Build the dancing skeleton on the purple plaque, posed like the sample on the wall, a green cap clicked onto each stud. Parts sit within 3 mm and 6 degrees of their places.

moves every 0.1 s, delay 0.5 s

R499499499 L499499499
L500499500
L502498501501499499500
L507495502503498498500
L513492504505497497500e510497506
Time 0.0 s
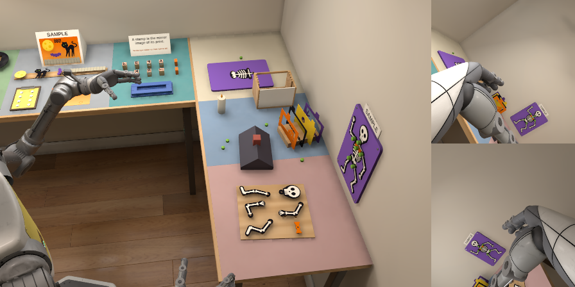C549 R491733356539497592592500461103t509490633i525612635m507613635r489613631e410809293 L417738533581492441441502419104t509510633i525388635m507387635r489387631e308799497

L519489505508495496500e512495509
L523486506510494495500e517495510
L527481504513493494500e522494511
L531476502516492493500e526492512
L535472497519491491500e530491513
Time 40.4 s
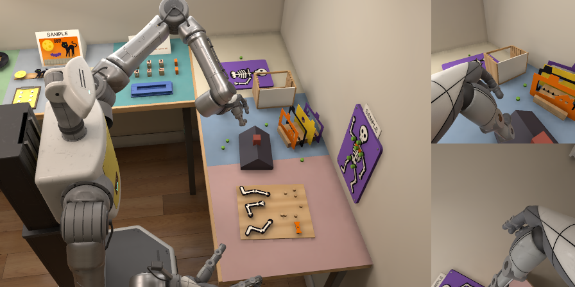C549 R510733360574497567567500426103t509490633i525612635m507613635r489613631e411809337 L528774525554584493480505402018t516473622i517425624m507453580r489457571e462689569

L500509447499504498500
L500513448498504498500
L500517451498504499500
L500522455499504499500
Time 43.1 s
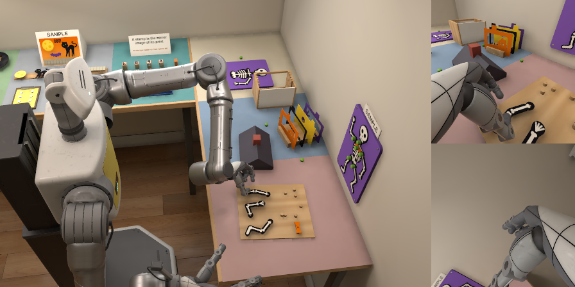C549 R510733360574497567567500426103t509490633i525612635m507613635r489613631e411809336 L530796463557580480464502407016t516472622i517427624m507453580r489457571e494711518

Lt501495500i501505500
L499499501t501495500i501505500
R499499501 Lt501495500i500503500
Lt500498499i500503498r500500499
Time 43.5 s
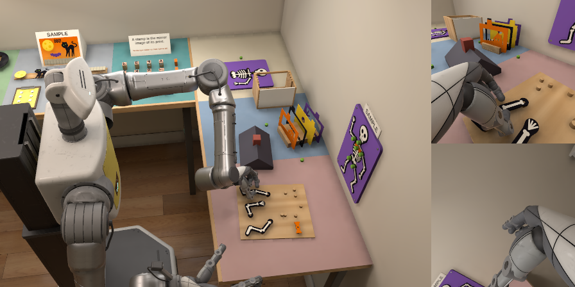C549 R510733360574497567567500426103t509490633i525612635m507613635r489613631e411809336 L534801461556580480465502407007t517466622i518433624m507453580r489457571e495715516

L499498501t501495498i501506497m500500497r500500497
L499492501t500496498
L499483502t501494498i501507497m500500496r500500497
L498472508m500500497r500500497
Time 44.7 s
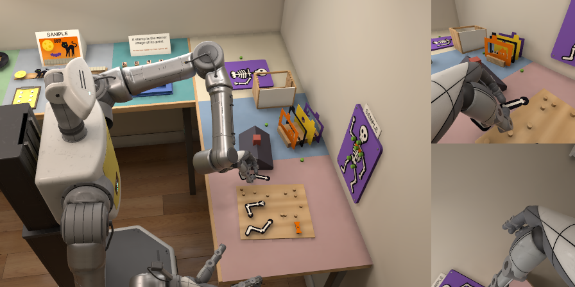C549 R510733360574497567567500426103t509490633i525612635m507613635r489613631e411809336 L532786470557580481465502406001t518462623i519437625m507453573r489456565e492704524

L490489555500499500500m500499498
L490492555t501494498i501506497e460490542
L490493556500498500500i501507497m500500499e457491541
L490495556e455495538
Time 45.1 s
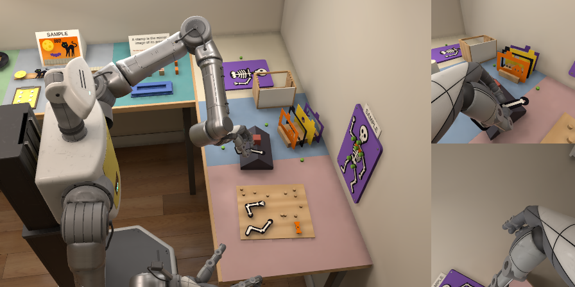C549 R510733360574497567567500426103t509490633i525612635m507613635r489613631e411809336 L529776492557580481466502406001t518462623i519436625m507453573r489455565e482694544

L490497556i501506497e453498535
L490498556501499500500t501495499i501505498m500500501e451500533
L489499556m500501502r500501501e450502529
L489500556r500501502e450503525
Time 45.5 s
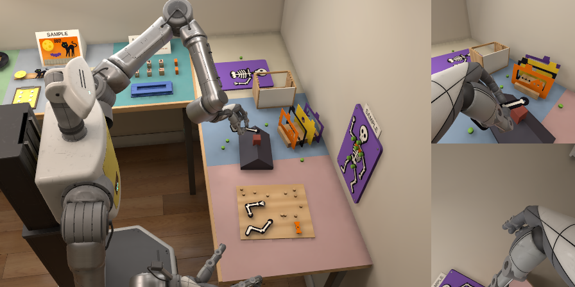C549 R510733360574497567567500426103t509490633i525612635m507613635r489613631e411809337 L526772514557580481466502406002t518462623i519436625m507452571r489454563e466689564

L490499555500499499500m500500502e451503521
L490499556e452504518
L490499556500498500500e456505514
L490500555e459506511
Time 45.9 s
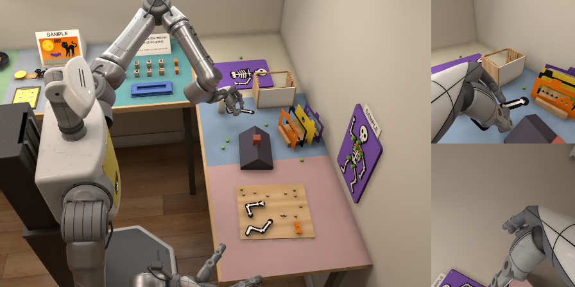C549 R510733360574497567567500426103t509490633i525612635m507613635r489613631e411809337 L522771538557581482468502405001t518462623i519437625m507452571r489454563e446687580

L490502555e463506508
L490504555e468506506
L489505555e473506504
L489507554500499499500
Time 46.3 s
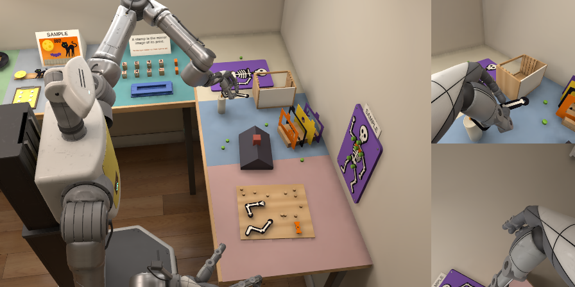C549 R510732360574497567567500426103t509490633i525612635m507613635r489613631e411809337 L519771562557580483469502405001t518462623i519436625m507452573r489455564e425688590

L490508554500498499500t501495498
L490510554
L490513553501499500500t501494497i501506497m500500499r500500499
L490516552501499500500i501507497m500500498
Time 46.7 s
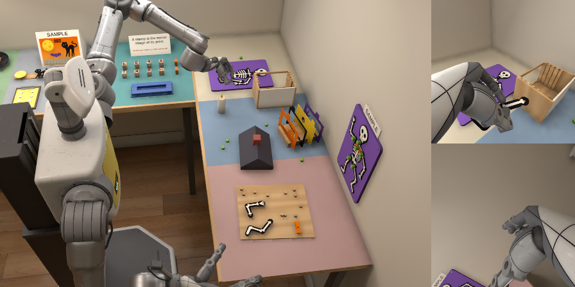C549 R510732360574497567567500426103t509490633i525612635m507613635r489613631e411809337 L515773585557580483470501405001t518462623i519436625m507452573r489455565e409691594

L491519550r500499498
L492523546m500500498e516505501
L492526541
L494527530500499500500
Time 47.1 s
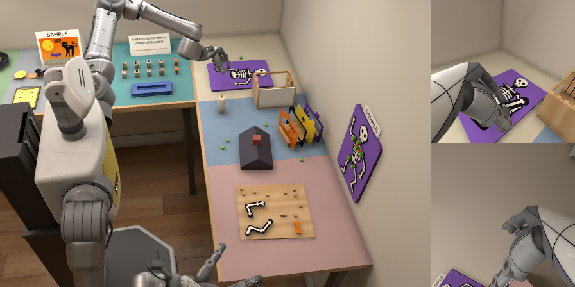C549 R510732360574497567567500426103t509490633i525612635m507613635r489613631e411809337 L512777608558580484471501404001t518462623i519436625m507452573r489455565e401694595

L496527519
L498522508
L499515502
L499506499
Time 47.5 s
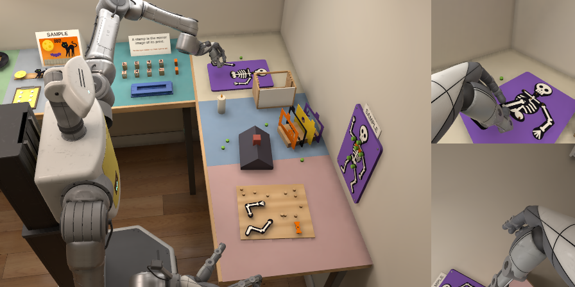C549 R510732360574497567567500426103t509490633i525612635m507613635r489613631e411809337 L508787629558580484472502404001t518462622i519436625m507452571r489454563e404696596

Lt500495499i501505498
Lm500500501r500501501
Lm500500502r500501502
Lm500500503
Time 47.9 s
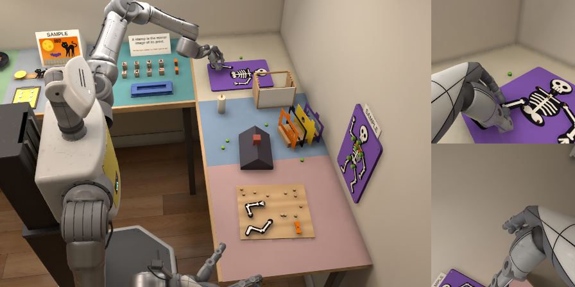C549 R510732360574498567567500426103t509490633i525612635m507613635r489613631e411809337 L507797637557580484472501404001t518462622i519436625m507452570r489454562e411701596

Lt500496498
L500498498
hold
L500498498
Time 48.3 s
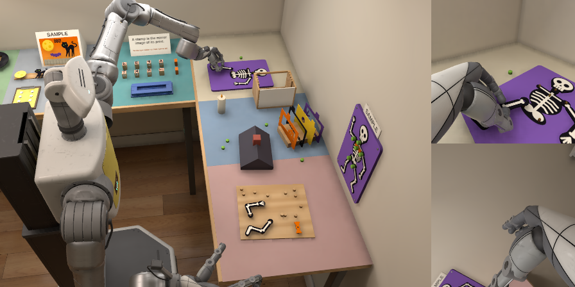C549 R510732360574497567567500426103t509490633i525612635m507613635r489613631e411809337 L507798637558580485472502404001t518462623i519436625m507452571r489455563e411702597

hold
hold
hold
L500503498502498500500
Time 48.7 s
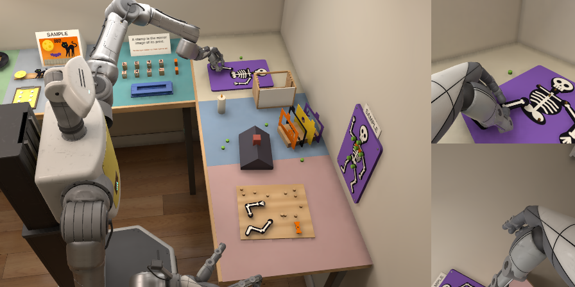C549 R510732360574497567567500426103t509490633i525612635m507613635r489613631e411809337 L507798636558580485472502404001t518462623i519436625m507452573r489455564e411702597

L500505498503496501500
L501505498502496501500
L501503499
L499504499
L499504499
hold
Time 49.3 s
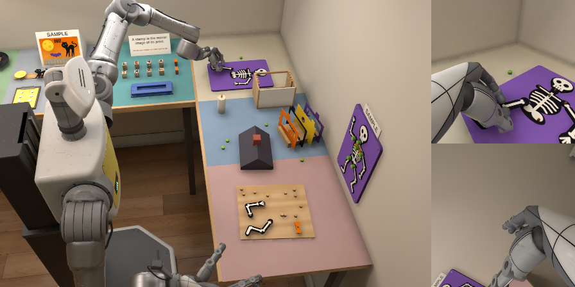C549 R510732360574497567567500426103t509490633i525612635m507613635r489613631e411809337 L507799636558581486473502404001t518462622i519436625m507452573r489455564e411703597

hold
hold
L499499499t500497499i500504498r500500501
L499500499t500499500i500501500r500500501
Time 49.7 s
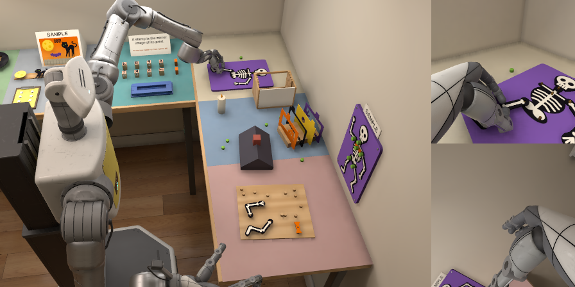C549 R510732360574497567567500426103t509490633i525612635m507613635r489613631e411809337 L508801636557581489477504403001t518462622i519436625m507452573r489455564e412704597

Lt500501500i500499500r500500499
L500497499r500500499
L500491499t500502500i500498500
L499483497t499504500i499496500m500500502r500501503
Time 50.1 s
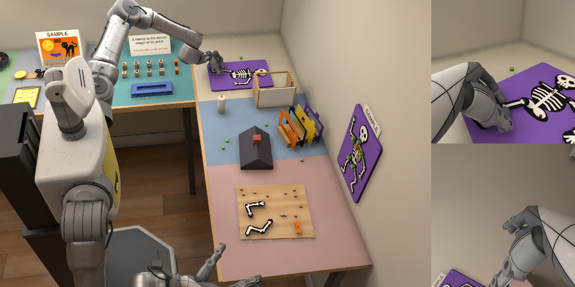C549 R510732360574497567567500426103t509490633i525612635m507613635r489613631e411809337 L508802636557581489477504403001t518462622i519436625m507452573r489455564e412705597

L499472491t499507500i499494499r500501505
L501463483t499509500i499492499m500499503r500501505
L503461471500501500500i499493499m500500502r500500504
L504465461500502500500m500501505
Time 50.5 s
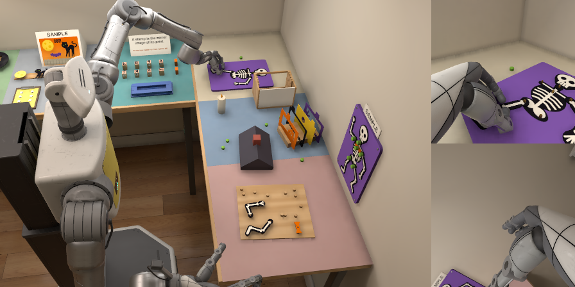C549 R510732360574497567567500426103t509490633i525612635m507613635r489613631e411809337 L508802636557581489477504403002t517463622i519436625m507452573r489455564e412705597

L505470453
L505475449499502499500
L506480447e498492498
L506483446499502500500e505492498
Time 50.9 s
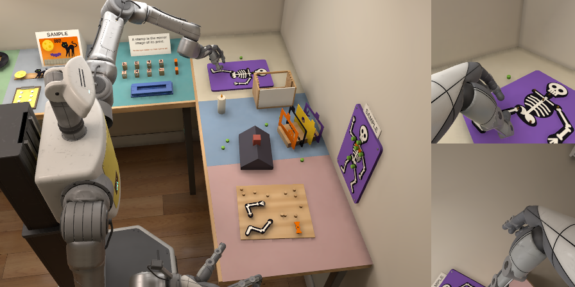C549 R510732360574497567567500426103t509490633i525612635m507613635r489613631e411809337 L508790632557581490477504403014t516470622i518428624m507452576r489456569e407700597

L506486444
L506488444500502500500
L506491444
L506494444499502500500
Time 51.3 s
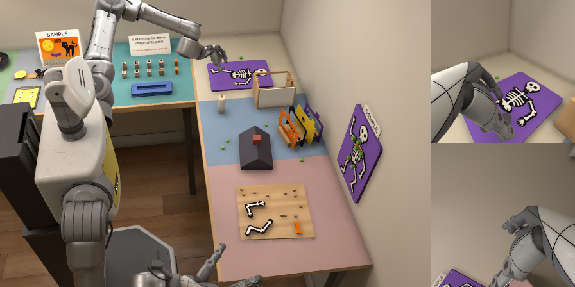C549 R510732360574497567567500426103t509490633i525612635m507613635r489613631e411809337 L510779612558581488475504403017t516473623i517425624m507453580r489456571e400696596

L506496444499502500500
L506497444e537495494
L506499444500502500500e542494491
L506499444500502500500
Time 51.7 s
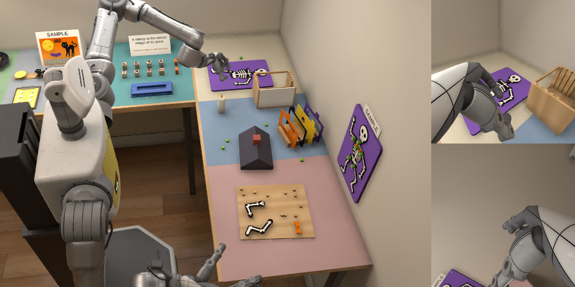C549 R510732360574497567567500426103t509490633i525612635m507613635r489613631e411809337 L512773590558581487473504404017t516473623i517425624m507453580r489456571e403694595

L506500444
L506500444499502500500
L506501444e552500479
L505501444500502500500e554500474
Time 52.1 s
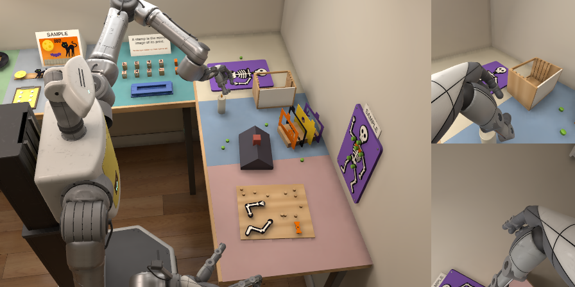C549 R510732360574497567567500426103t509490633i525612635m507613635r489613631e411809337 L515772566557581486471503404017t516473623i517425624m507453580r489456571e415692594

L505502444e555502470
L505502445500502500500e553504465
L506502445
L506503445499502500500
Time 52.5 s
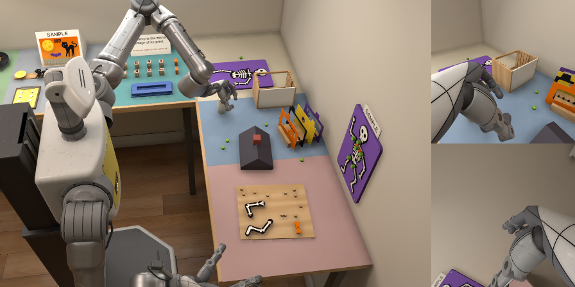C549 R510733360574497567567500426103t509490633i525612635m507613635r489613631e411809337 L517772543557581484469503405017t516473623i517425624m507453580r489456571e434692588

L506504445
L505504445
L505504445500502499500
L505504445e534509450
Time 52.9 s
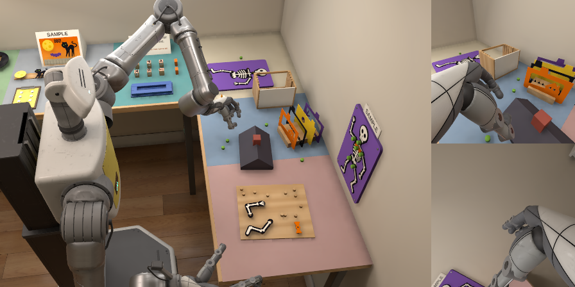C549 R510733360574497567567500426103t509490633i525612635m507613635r489613631e411809337 L519773519557581483467503406017t516473623i517425624m507453580r489456571e457692575

L505505446499502500500e529510449
L505506446
L505506447499502500500
L505507447e517501444
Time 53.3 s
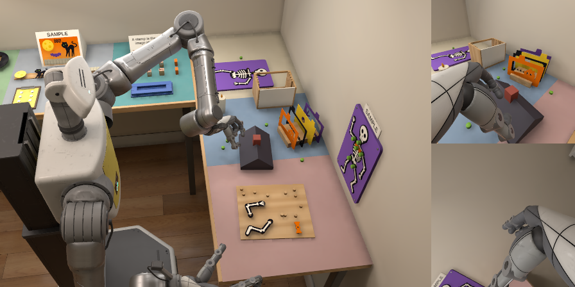C549 R510733360574497567567500426103t509490633i525612635m507613635r489613631e411809337 L522775496556580482466503406017t516473623i517425624m507453580r489456571e475696557

L505508447499502499500e513499443
L505508446e510506446
L505510447499502500500
L505512448
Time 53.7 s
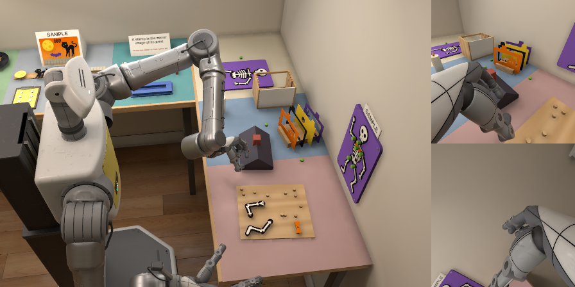C549 R510733360574497567567500426103t509490633i525612635m507613635r489613631e410808337 L524777472556580480464502407017t516473623i517425624m507453580r489456571e488701535

L505515451499502499500
L504517454
L503518463500502499500
L502519473
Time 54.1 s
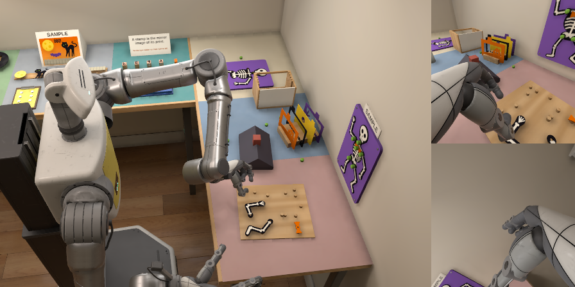C549 R510733360574497567567500426103t509490633i525612635m507613635r489613631e411809337 L526781449556580479462502408017t516473623i517425624m507453580r489456571e494703512

L501517486499501500500
L500512495
L499506500
hold
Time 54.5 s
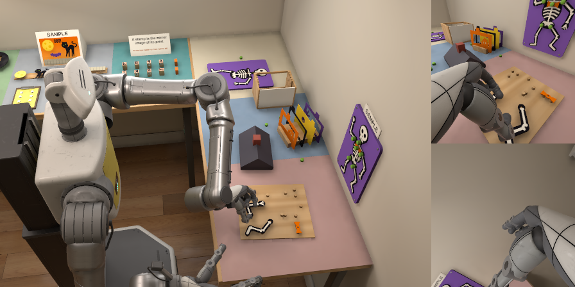C549 R510733360574497567567500426103t509490633i525612635m507613635r489613631e411809337 L528788428556580478460502408017t516473623i517425624m507453580r489456571e495710492

hold
hold
hold
hold
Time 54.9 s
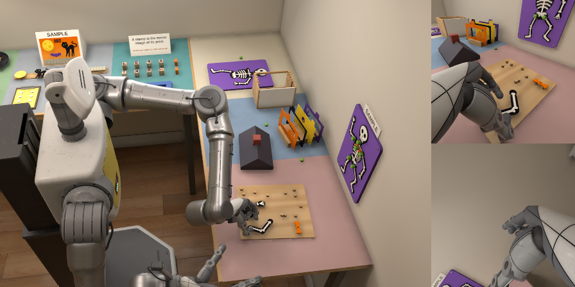C549 R510733360574497567567500426103t509490633i525612635m507613635r489613631e411809337 L529795423556580477459502409017t516473623i517425624m507453580r489456571e494716484

L499499503
hold
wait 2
L501504500t500497500i500502500
L503508499t501494500i501505500
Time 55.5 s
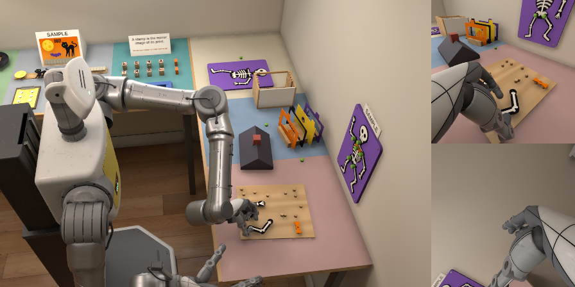C549 R510733360574497567567500426103t509490633i525612635m507613635r489613631e411809337 L529795423556580477459502409017t516473623i517425624m507453580r489456571e494716484

L504511499
L504511500t501494500i501505500
L501510500t501494500i500505500
L499507500t501494500i500505500
L499503501t501494500i500505500
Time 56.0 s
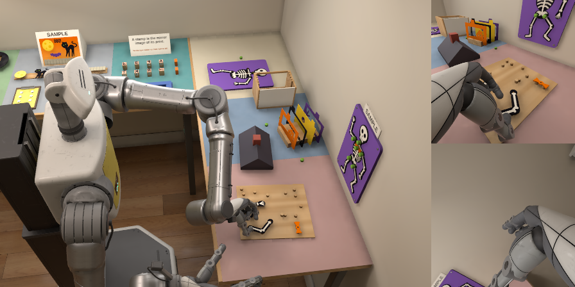C549 R510733360574497567567500426103t509490633i525612635m507613635r489613631e411809337 L529796423556580477459502409017t516472623i517425624m507453580r489456571e494717484

Lt501494500i501505500
L499499501t501494500i501505500
Lt500497499i500502499
Lt501495497i501505497m500500497r500500498
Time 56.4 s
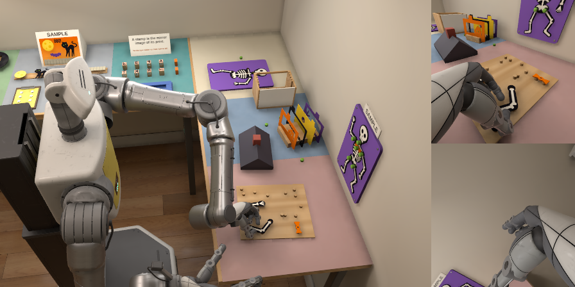C549 R510733360574497567567500426103t509490633i525612635m507613635r489613631e411809337 L531800423556580477459502409006t517465623i518432624m507453580r489456571e494720483

L499498501r500500497
L499492501t501493497i501507497m500500496r500500497
L499484503t501494498i501506498m500500497r500500497
L498475510i501505498m500500497r500500497
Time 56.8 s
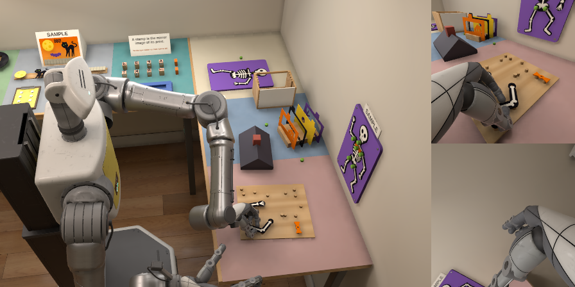C549 R510733360574497567567500426103t509490633i525612635m507613635r489613631e411809337 L531801423556580477459502409000t518460624i519435625m507453580r489456571e494721483

L496469521m500500497r500499497
L494468535i500505498r500499499
L493472545e501477541
L493477550500499500500i500506498e499481546
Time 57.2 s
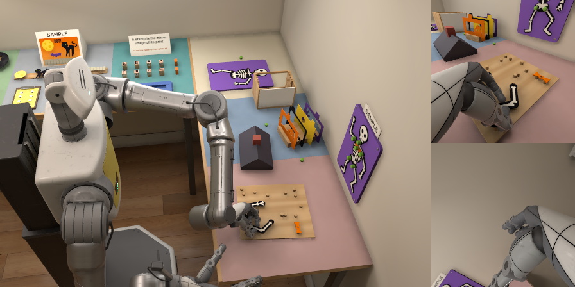C549 R510733360574497567567500426103t509490633i525612635m507613635r489613631e411809337 L531800423556580477459502409000t518461623i519435624m507453577r489456568e494720483

L493481552r500500499
L492484553t501493498i501507497m500499499
L492486553501499500500m500499498r500500498
L492487554501498500500m500499498r500499498
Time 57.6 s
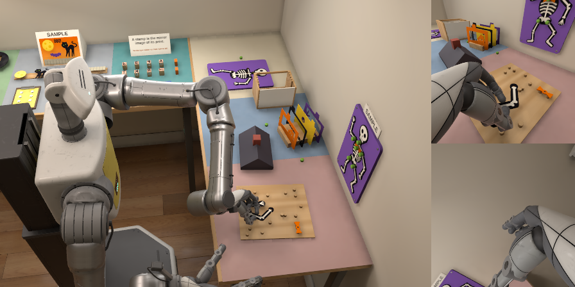C549 R510733360574497567567500426103t509490633i525612635m507613635r489613631e411809337 L530789431556580476459502409000t518460623i519435624m507453573r489455565e495710492

L492489555m500500498
L491490555
L491491555500499500500
L491492555
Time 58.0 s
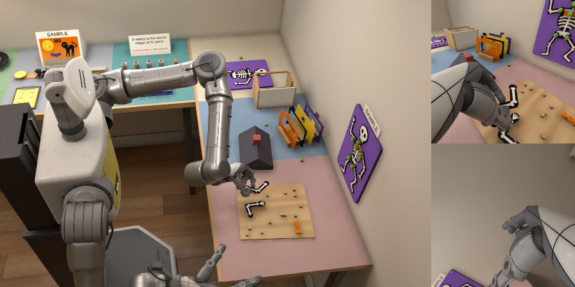C549 R510733360574497567567500426103t509490633i525612635m507613635r489613631e411809337 L527781452556579476459501409000t518460623i518435625m507453573r489455564e493702513

L492493555
L492494555500499500500
L491495555501498500500
L491495555e460491542
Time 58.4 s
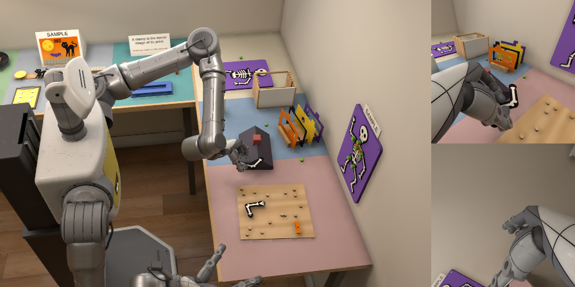C549 R510733360574497567567500426103t509490633i525612635m507613635r489613631e411809337 L524776474556580478461502408000t518460623i518435625m507452570r489454563e487695534

L491495555
L491496554500499500500
L492497554
L492497555500499500500t501494498
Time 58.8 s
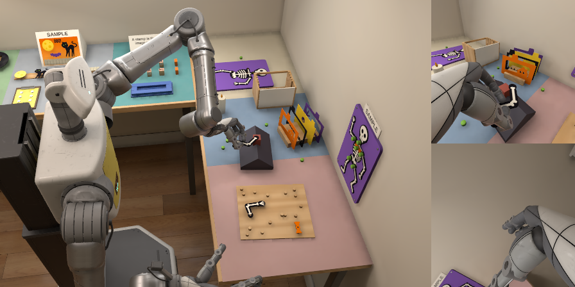C549 R510733360574497567567500426103t509490633i525612635m507613635r489613631e411809337 L522773497556579478461502408000t518460623i518435625m507452570r489454562e474691556

L492497555500499500500t501495498i501505497m500500501e446498528
L491498555m500500502r500501501e447499523
L491498554500499500500i501505498r500501502
L491499554500498500500m500500502
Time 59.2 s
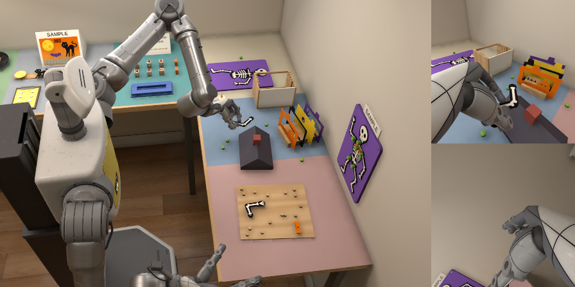C549 R510733360574497567567500426103t509490633i525612635m507613635r489613631e411809337 L519772520557580479463502407000t518460623i518435625m507452570r489454562e456688574

L492499554
L492500555
L491500555
L491502554500499500500
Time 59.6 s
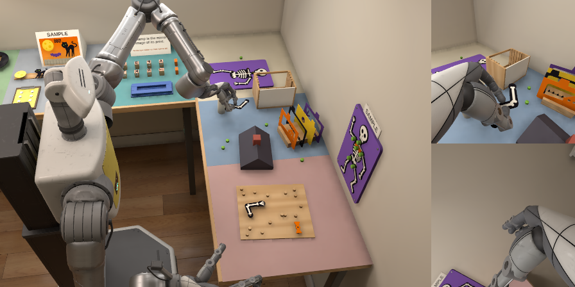C549 R510732360574497567567500426103t509490633i525612635m507613635r489613631e411809337 L516771543557580479463502407000t518460623i518435624m507452571r489454563e433688587

L491505553
L492509552
L492513552501499499500
L492518550
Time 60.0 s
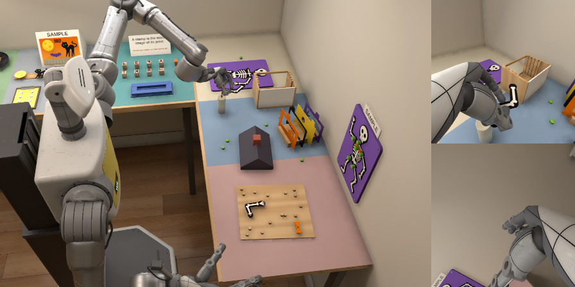C549 R510732360574497567567500426103t509490633i525612635m507613635r489613631e411808337 L513771566557580480465502406000t518460623i519435625m507452573r489455564e412690593

L492523548i501506497e503504501
L493528541500499500500t501494498i501507497e512503501
L495532534t501493498m500500499r500500499
L496533523500499500500m500500498r500499498
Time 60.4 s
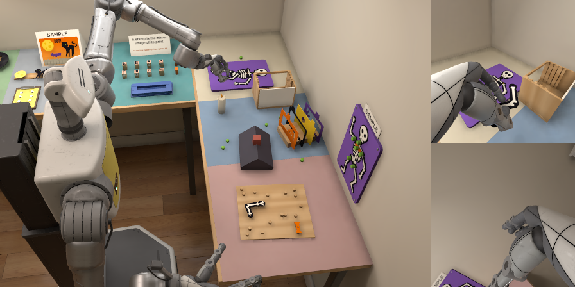C549 R510732360574497567567500426103t509490633i525612635m507613635r489613631e411808337 L510774589557580480465501406000t518460623i519435625m507452573r489455564e399693595

L497530513
L499522504t501493497m500500498
L500514500t501493497
L499506499t501495498i501506498
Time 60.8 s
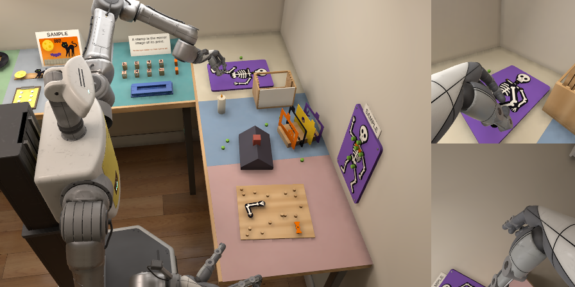C549 R510732360574497567567500426103t509490633i525612635m507613635r489613631e411809337 L508784609557580481466502406000t518460623i519435624m507452573r489455564e399695596

Lm500500502r500501501
Lr500501502
Lm500500503
hold
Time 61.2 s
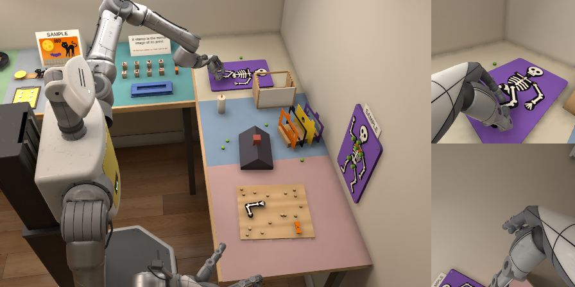C549 R510732360574498567567500426103t509490633i525612635m507613635r489613631e411808337 L507796617557580480466501406000t518460623i518435624m507452571r489454563e406699596

hold
L500499498
L500499497
hold
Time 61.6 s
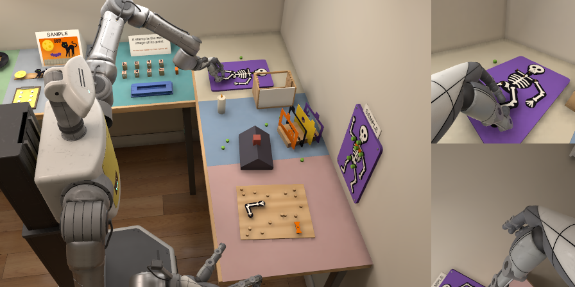C549 R510732360574497567567500426103t509490633i525612635m507613635r489613631e411808337 L507798617557580481467502406000t518460623i518435625m507452572r489455564e407700597

hold
hold
L498502498503497500500
L499505497505494499500
L500505497
